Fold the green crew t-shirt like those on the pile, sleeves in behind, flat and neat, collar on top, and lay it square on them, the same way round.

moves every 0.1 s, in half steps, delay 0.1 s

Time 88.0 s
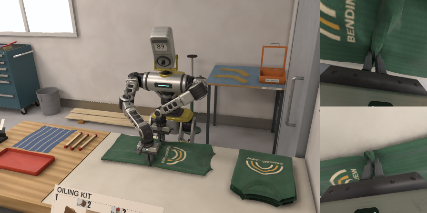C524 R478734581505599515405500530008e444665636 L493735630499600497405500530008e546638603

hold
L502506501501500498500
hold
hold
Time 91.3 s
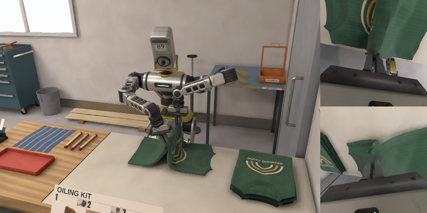C524 R504701573535593496411535528007e445653635 L520701623498600497405499530008e589623616

R526484492496502492500 L525484493
R521486494496502494500 L521486494
R514490496497500497500 L514490494e518498514
R509494497499500497500 L509494497
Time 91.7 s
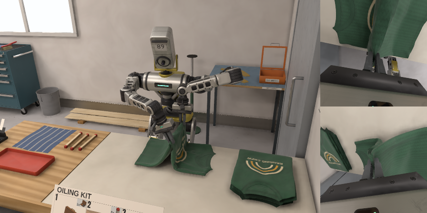C524 R510698571540591492413541528007e447652635 L526697621498600496405500530008e596624621

R505498497
L503500499
hold
L500500500
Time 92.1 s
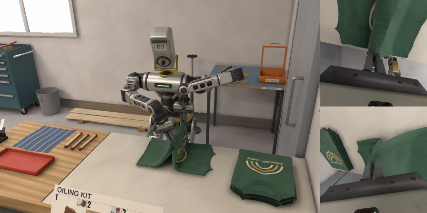C524 R511697571541591492413542527007e448652635 L527697621499600496405500530008e598624622

hold
R500494500e498492499 L500494500e500494500
R500482500e498480499 L500482500e502482501
R500466500e498466499 L500466500e502468501
R500454500e500458500 L500454500e501458503
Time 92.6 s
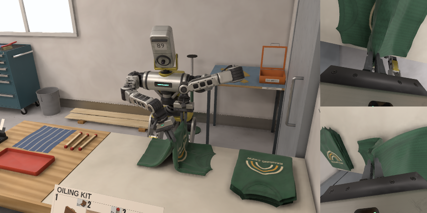C524 R511694571541591492413542527007e448650635 L527694621499600496405500530008e598622622

R500450500e500454500 L500450500e503456503
R500452500e500456500 L500452500e501458503
R500460500e500460500 L500460500e500460500
R500460500e500460500 L500460500e500460500
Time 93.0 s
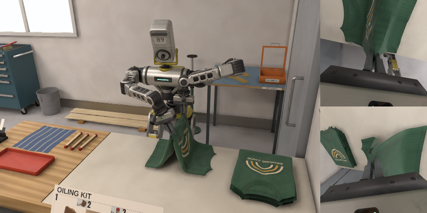C524 R511684571541591491413542527007e448640635 L527683620499600496405500530008e598613623

R500462500e498462499 L499460502e500460500
R500462500e498462499 L499462502e500462500
R500464500e498464499 L500466500e501464498
R500460500e498462499 L500462500e500462500
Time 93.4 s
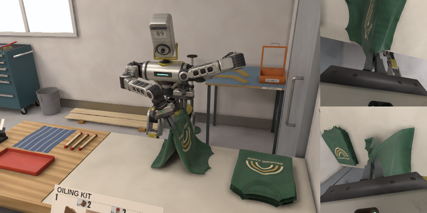C524 R511676571541591492413542527007e448632635 L527675621499600496405500530008e598605623

R500462500e498462499 L500462500e500462500
R500468500e498464499 L500468500e499462497
R500482500e498476499 L500482500e497472495
hold
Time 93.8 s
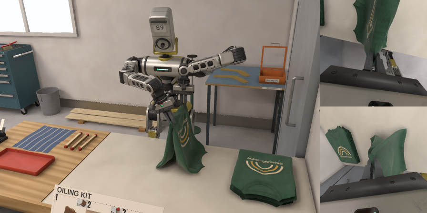C524 R511668571541591491413542527007e448624635 L527668621499600496405500530008e598597622

hold
hold
hold
hold
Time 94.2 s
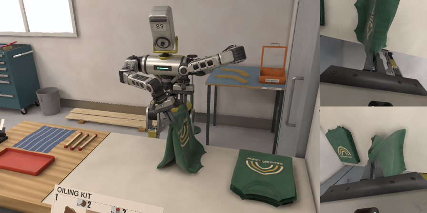C524 R511668571541591492413542527007e448623635 L527668621499600496405500530008e598595622

hold
hold
hold
hold
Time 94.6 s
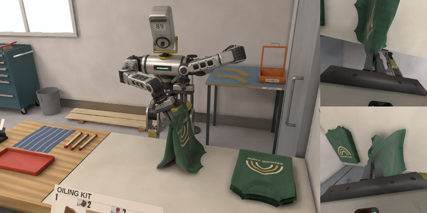C524 R511668571541591492413542527007e448623635 L527668621499600496405500530008e598595622

hold
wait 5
R500498500 L500498500
R501490498498500499500 L501490498497500501500
R504480495495500496500 L501482496496500501500
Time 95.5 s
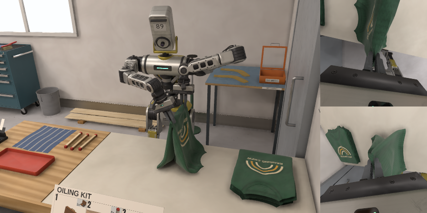C524 R511668571541591492413542527007e448623635 L527668621499600496405500530008e598595622

R504474493495502496500 L501476496496500501500
R502472492494504498500 L502472492495500503500
R501466490494504498500 L506468489495500503500
R501462490495504496500 L508462488495502503500
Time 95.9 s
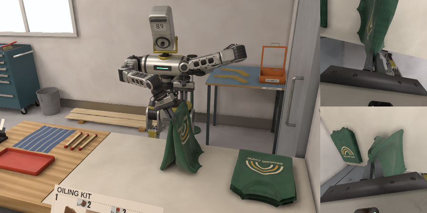C524 R512663569542590488414544527007e447620635 L528663619497600492405500530008e600594624

R502456488495506496500 L507458485493504502500
R500454487493508496500 L507454483493506502500
R497454489493510496500 L509454484493506502500
R494456487493512496500 L509456484496508501500e513494517
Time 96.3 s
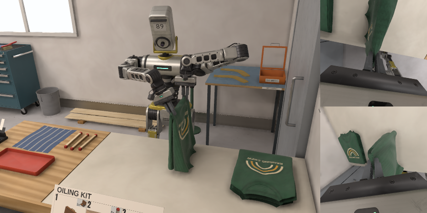C524 R512654567544588482417547529007e447616635 L529654616495599488406500533008e604594628

R491462489495510496500 L508462482496510501500e508494513
R490470491497510497500 L506470483498510499500e506498508
R485476493499514496500 L506476483499512497500e501498504
R479478493499516496500 L506478483497516495500
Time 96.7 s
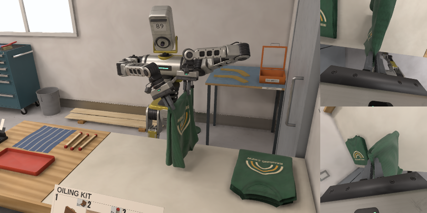C524 R510646565544586476420550533007e445612636 L531646613494599485408500539008e606594630

R474480496499518496500 L506480481496520492500
R471482499499520496500 L507482479494522492500
R468482502499522496500 L505484478493524489500
R465484505501526496500 L505484477493526489500
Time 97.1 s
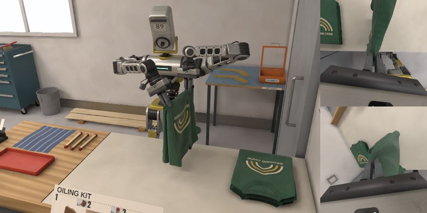C524 R505642564543585469427553543007e439610637 L532642609496599484414505551008e605593630

R464486507501528496500 L505484477492528487500
R463486509501528496500 L506486475489530488500
R464486514501528496500 L502488475489530488500
R463488516499528496500 L502488473489530488500
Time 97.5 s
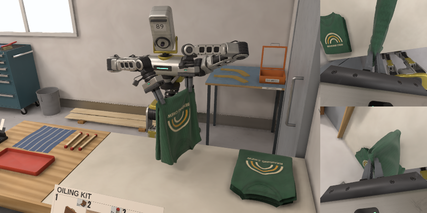C524 R498639565539584462439555557007e430607640 L533639604501597478428516567007e604592629

R465490518499528496500 L500490475487530487500
R466492521499528496500 L499490477487530489500e497494501
R470492522499528496500 L499492477488530492500e501496503
R472492522501526496500 L499492479488530492500
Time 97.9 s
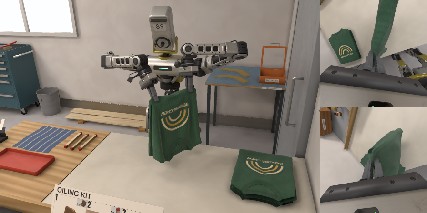C524 R490637569533582453454557568007e421603644 L534637598503595469446528580007e602591629

R474492523501526496500 L496494480490528493500
R473492525499526496500 L493494481489526494500
R474494527499524496500e475478526 L493492483489524494500
R476494528499524496500 L492492485489526494500
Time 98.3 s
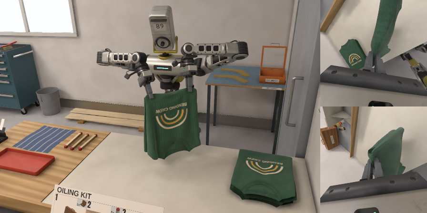C524 R484635574525581448470558575007e415600649 L533635593501592461465537586007e603592629

R478494529499524496500 L489494482491526495500
R477494526497524497500 L487494481490524497500
R477494526497524497500 L485494481489524496500
R478494529499524497500 L485494482489524494500
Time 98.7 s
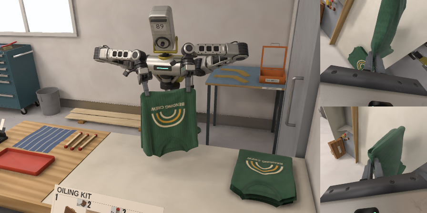C524 R479634580518580442485560578007e411595654 L531634590496589455483544588007e603593628

R480494529499524496500 L483496482489524494500
R478496529497524495500 L481496481489524496500
R480496529497524497500 L478496483489524496500
R479496531499524497500 L476496482489524496500e496496499
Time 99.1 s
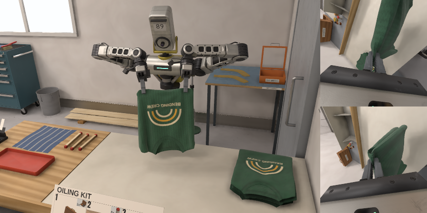C524 R475633586510578439501562579007e408592658 L527633586491585449500551586007e603594627

R482496530499522497500 L475496481488524498500
R480496529497522497500 L474496483490524499500
R483498526497522497500 L476496484490522497500
R486498525499520497500 L475498486490520497500
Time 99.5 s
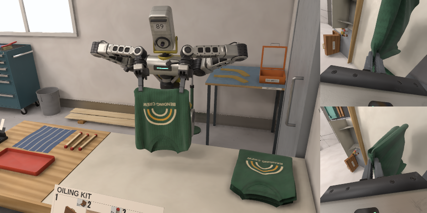C524 R470632592501577436515563576007e406590662 L522632582483581445516558580007e602593626

R489498522498518499500 L478498489492516499500
R490498518496516499500 L480498489494514500500
R493500517498512499500 L483498493494512500500
R492500512499510497500 L485500493494510500500
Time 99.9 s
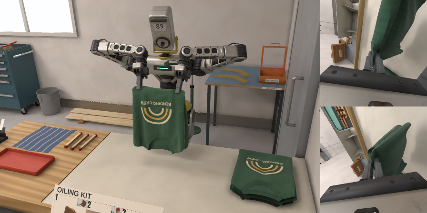C524 R468632597493576435526564572007e406587663 L517632579477578442527562574007e600594625

R495500509500508500500 L489500496496508501500
R496498507500506500500 L492500498498506499500
L496500499
R499500502
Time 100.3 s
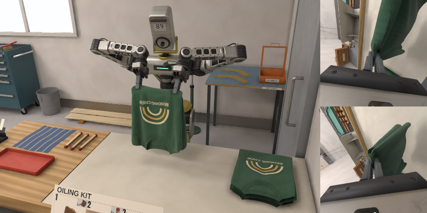C524 R466632599490575435531564570007e406587664 L514632578473577442531564570007e600594624

hold
hold
hold
hold
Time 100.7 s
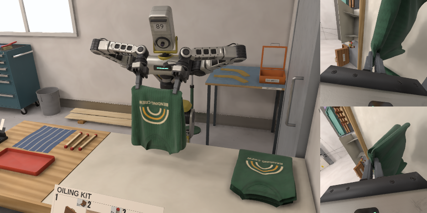C524 R466632599489575435531564570007e406587664 L514632578473577442532564570007e599594624

hold
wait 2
R500498500498502499500 L501498498
L503496497
R497496501 L503494497
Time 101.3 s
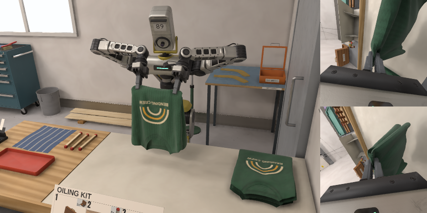C524 R466632599489575435532565570007e406586664 L514632578473577442531564570007e600594624

R497494501 L503494499
R496492501 L503492499
R496492501 L504492499498500499500
R495490503 L505492497
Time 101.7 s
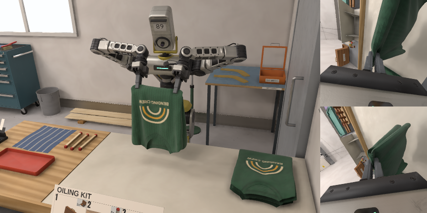C524 R466631600489575435532565569007e406586665 L515631577473577442531564570007e600594624

R497492503 L504492499
R497492503 L504492499
R497494501 L504492499
R497494501
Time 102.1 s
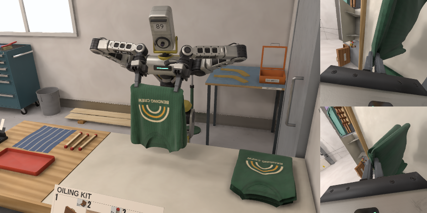C524 R465629600489575435532565569007e405586666 L516629577473576441532564570007e600594625

R497496501 L503496499
hold
hold
hold
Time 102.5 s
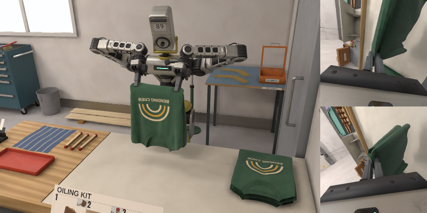C524 R465628600489575435532565569007e405586666 L516628577473576441532564570007e601594625

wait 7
B496500500
B484500500
B468500500
L502496507 B454500500
B448500500
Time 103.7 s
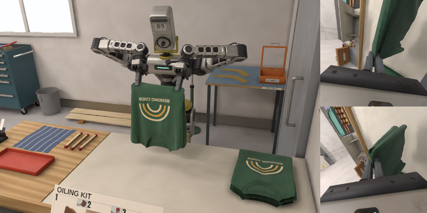C524 R466629605489575435532564570007e407586672 L518629582473577442532564570007e603594631

B450500500
B459500500
B474500500
B491500501
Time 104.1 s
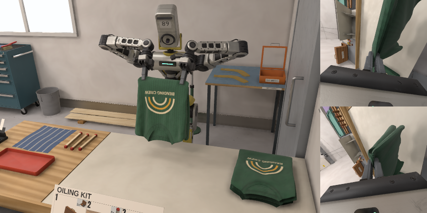C524 R473628627489575435532565569007e413586692 L525628603473576441532565569007e609594651

B500500506
B502500513
B501500522
R503496503 L505498504 B500500531
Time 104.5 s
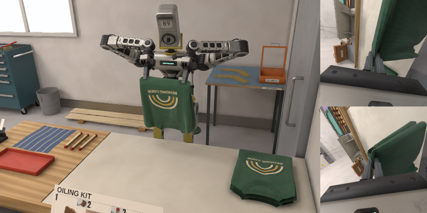C524 R475629627490575435531565570007e415586692 L527628605475577441530564570007e611594655

Re501494504 B500500539
B500500546
R500500500500500500500 B500500553
B499500560
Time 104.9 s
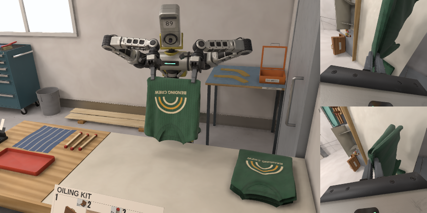C524 R488628623498575434523565573007e420585682 L542628607481577438522564573007e619594666

L502498501 B499500565
B500500570
R502500501 L502500501 B500500575
L502500501 B500500579
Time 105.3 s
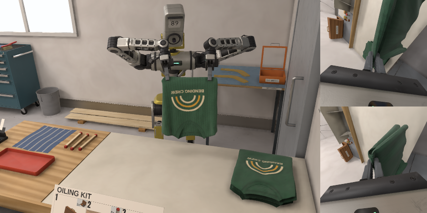C524 R509628620511575435508565576007e431585664 L565628614493576436508564576007e630594687

B500500581
R499498502 B500500582
B500500583
B500500583
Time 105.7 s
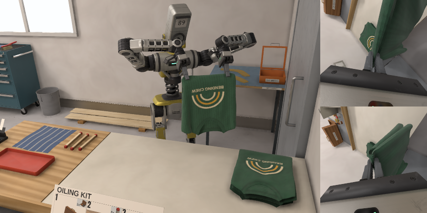C524 R536628622526575439490565576007e451585646 L592628630509576436490564576007e638595716

B500500583
B500500581
B500500578
B500500574
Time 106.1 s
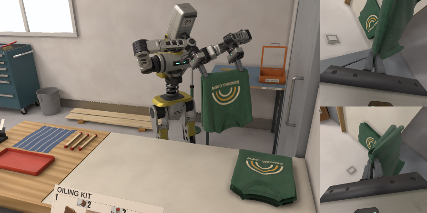C524 R563628630540575447472565571007e474585633 L615628652524576440471565571007e638595746

B500500569
B500500564
B500500558
R498500499 B500500552
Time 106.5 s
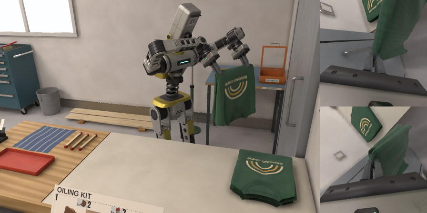C524 R583628642550575457458565563007e495585626 L630628674536576446457565563007e633595771

B500500545
L499500497 B500500538
B500500529
R499498497 B500500521
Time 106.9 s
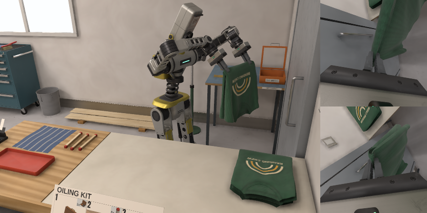C524 R595628653556575464449565557007e510585624 L637628690543576452449565557007e626595787

B500500512
R497500497 B501500503
B505500493
L501500498500500500500 B511500482
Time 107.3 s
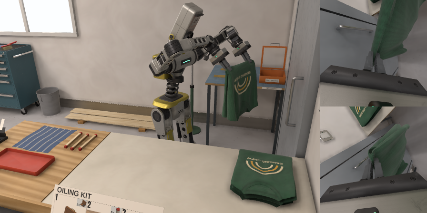C524 R598628656557575467447565555007e514585624 L638628695545576454447565555007e624594791

B519499470
L501500496 B526499458
R499500496 B532499448
L499500496500500500500 B538498440
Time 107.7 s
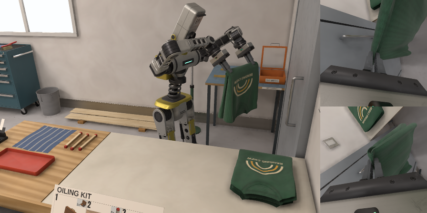C524 R596628644554575462452565559007e511585619 L640628680541576450451565559007e634594777

B542497433
B545497427
B547497423
B549497422
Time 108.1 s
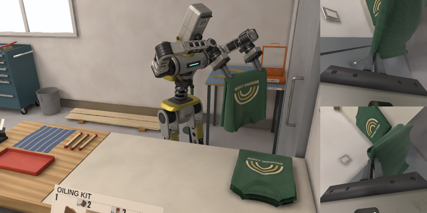C524 R590628618546575452464565567007e501585610 L640628644530576443464564567007e653594741

R498500499 B549496422
B548496423
B546497426
B542497431
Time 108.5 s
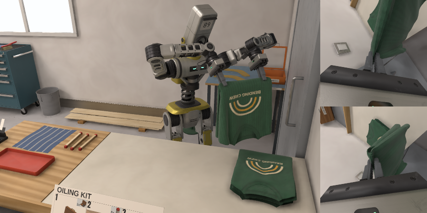C524 R576628588533575443480565574007e488585602 L631628603516577438480564574007e666594694

B538498438
B533498447
R499498502 B527499456
B520499467
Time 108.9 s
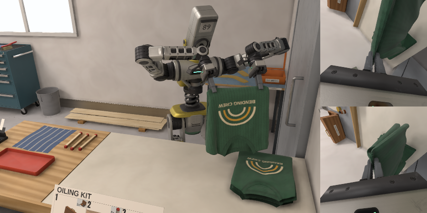C524 R560628568522575438495565576007e476585598 L616628571504577436495564576007e668594654

L503498503 B513500478
B506500490
R503498503
hold
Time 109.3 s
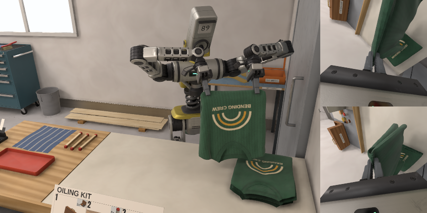C524 R553628561517575436500565576007e471585597 L609628560500577436500564577007e666594640

L501500503
hold
hold
hold
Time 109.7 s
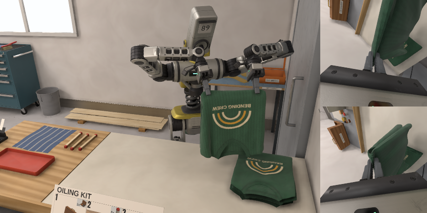C524 R553628561517575436500565576007e471585597 L609628561500576435500565576007e667595640

hold
hold
L500500500
hold
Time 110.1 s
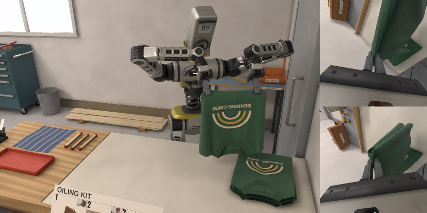C524 R553628561517575436500565576007e471585597 L609628561500576435500565576007e667595640

hold
hold
hold
hold
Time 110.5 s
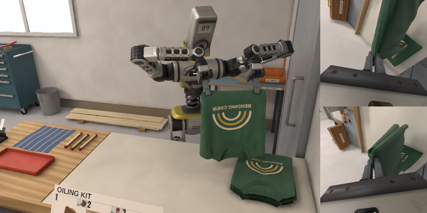C524 R553628561517575436500565576007e471585597 L609628561500576435500565576007e667595640

hold
hold
hold
hold
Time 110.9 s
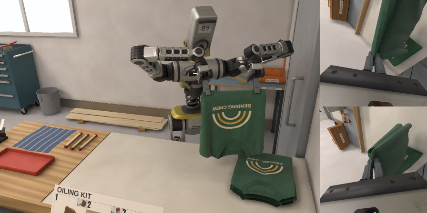C524 R553628561517575436500565576007e471585597 L609628561500576435500565576007e667595640

hold
hold
hold
hold
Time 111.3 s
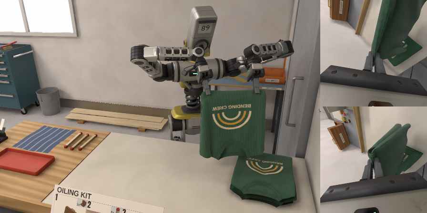C524 R553628561517575436500565576007e471585597 L609628561500576435500565576007e667595640

hold
hold
hold
hold
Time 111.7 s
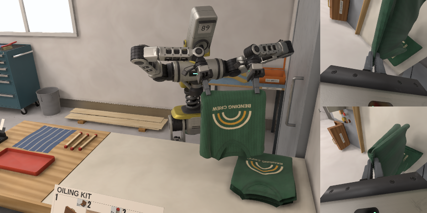C524 R553628561517575436500565576007e471585597 L609628561500576435500565576007e667595640

hold
hold
hold
hold
